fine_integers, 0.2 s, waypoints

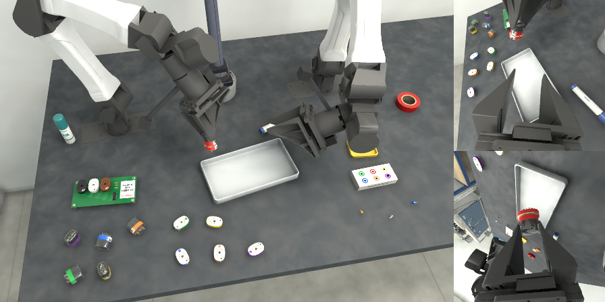R 258 -91 137, 39 43 -81, -76 -34 -55, 30. L 281 58 152, -19 -83 -52, -82 42 -38, 44. Camera 788 -183 820, -56 15 -81, 26 97 -1
25839,-9141,13693,-21718,12978,-1595,2986,28059,5766,15151,9983,-20866,10187,4425

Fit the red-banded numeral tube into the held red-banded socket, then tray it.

26967,-8308,13516,-21117,14596,-842,1984,28036,8554,15217,11086,-20582,10758,4422
